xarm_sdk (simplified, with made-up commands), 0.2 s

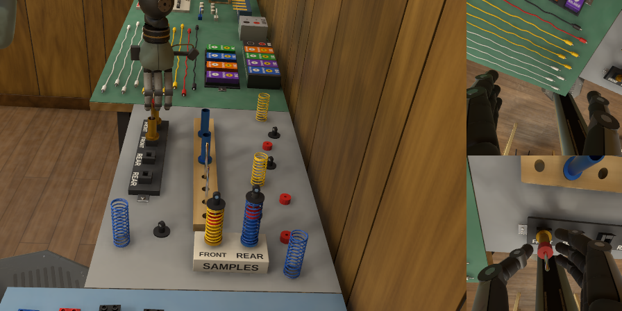R 405 -42 911, -2 -4 -100, -15 -99 5, 33, tips 0 -26 145, 23 24 146, 0 25 147, -23 24 147. L 445 276 1079, 0 0 -100, 0 -100 0, 126, tips 0 76 145, 23 -74 147, 0 -74 147, -23 -74 147. Base. Camera 153 -1054 1451, 35 76 -55, 93 -37 8
right.set_servo_cartesian([404.6, -42.4, 910.6, 177.4, 0.6, -8.6])
right.set_gripper_position(220)
right.move_thumb(0.0, -25.8, 145.1)
right.move_index(23.0, 24.0, 146.5)
right.move_middle(0.0, 24.5, 146.7)
right.move_ring(-23.0, 23.9, 146.6)
left.set_servo_cartesian([445.4, 276.3, 1079.0, 179.9, 0.2, 0.1])
left.set_gripper_position(850)
left.move_thumb(0.0, 75.7, 144.9)
left.move_index(23.0, -74.0, 146.5)
left.move_middle(0.0, -74.0, 146.5)
left.move_ring(-23.0, -74.0, 146.5)
base.move(0.0, 0.0, 0.0)

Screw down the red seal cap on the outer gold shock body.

right.set_servo_cartesian([402.5, -42.1, 911.1, 177.8, 0.4, 18.3])
right.set_gripper_position(222)
right.move_thumb(0.0, -26.6, 145.0)
right.move_index(23.0, 23.8, 146.5)
right.move_middle(0.0, 25.1, 146.7)
right.move_ring(-23.0, 23.7, 146.3)
left.set_servo_cartesian([445.4, 276.2, 1079.0, 179.9, 0.1, 0.1])
base.move(0.0, 0.1, 0.0)
